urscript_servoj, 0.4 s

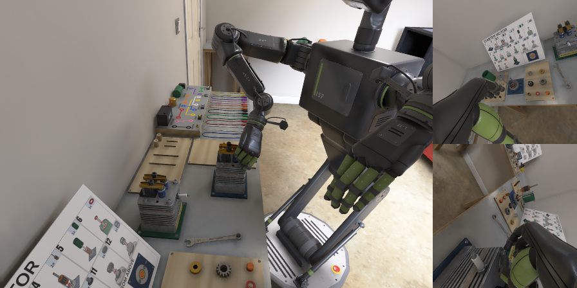R joints 105 25 -128 128 23 -50 63, 414 -23 116, 43 -15 -89, 40 92 3, 0, tips 18 37 105, 18 60 109, 7 44 65, -10 41 58, -21 41 52. L joints 54 71 -16 123 76 -102 37, 405 345 339, 0 0 -100, -100 0 0, 96, tips 15 12 123, 21 -106 124, 4 -106 125, -13 -107 122, -28 -104 102. Torso joints 445. Base. Camera 780 530 652, -36 -74 -56, -90 43 2
servoj([1.8291, 0.4322, -2.2388, 2.2316, 0.3994, -0.8803, 1.0913]) # right
rq_move(254) # right
set_thumb([0.018, 0.037, 0.105]) # right
set_index([0.018, 0.060, 0.109]) # right
set_middle([0.007, 0.044, 0.065]) # right
set_ring([-0.010, 0.041, 0.058]) # right
set_little([-0.021, 0.041, 0.052]) # right
servoj([0.9499, 1.2400, -0.2788, 2.1502, 1.3264, -1.7752, 0.6518]) # left
rq_move(0) # left
set_thumb([0.015, 0.012, 0.123]) # left
set_index([0.021, -0.106, 0.124]) # left
set_middle([0.004, -0.106, 0.125]) # left
set_ring([-0.013, -0.107, 0.122]) # left
set_little([-0.028, -0.104, 0.102]) # left
set_torso([0.445])
set_base([0.000, 0.000, 0.0000])

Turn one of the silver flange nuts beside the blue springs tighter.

servoj([1.7780, 0.3335, -2.1694, 2.2238, 0.5030, -1.1768, 1.2743]) # right
rq_move(255) # right
set_thumb([0.022, 0.063, 0.085]) # right
set_index([0.026, 0.030, 0.083]) # right
set_middle([0.007, 0.044, 0.064]) # right
set_ring([-0.010, 0.042, 0.056]) # right
set_little([-0.021, 0.042, 0.052]) # right
servoj([0.9502, 1.2392, -0.2794, 2.1502, 1.3259, -1.7754, 0.6519]) # left
